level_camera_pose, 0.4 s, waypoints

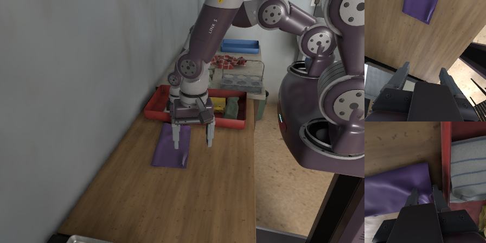R -28 623 921, -1 100 -4, 18 5 98, 39. L 22 424 550, -1 100 0, 100 1 8, 79. Base. Camera 1419, -1 55 84, 100 2 0
R493656480499600496518505598039 L505606388499600500600501508079 B500500500

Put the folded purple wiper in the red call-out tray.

R493657480499600496519504598039 L505606387500600501600500507079
